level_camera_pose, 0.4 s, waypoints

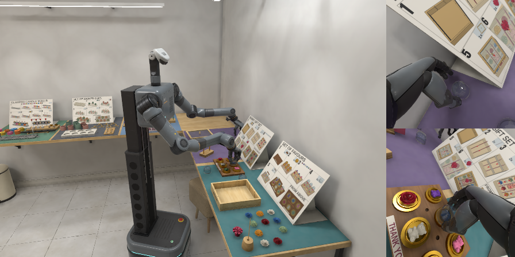R 278 821 1531, 0 100 -1, 69 1 73, 44, tips 17 16 123, 26 77 124, 6 76 124, -14 43 56. L 401 801 1966, 0 100 -1, -92 0 39, 63, tips 17 -7 123, 27 -87 125, 6 -87 125, -13 -40 66. Base. Camera 871, 0 35 94, 100 1 0
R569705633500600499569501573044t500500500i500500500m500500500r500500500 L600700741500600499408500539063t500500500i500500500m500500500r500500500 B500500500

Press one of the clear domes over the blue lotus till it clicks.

R569705633500600499569501573048t500497500i500503500m500503500 L601708741500600499408500539064
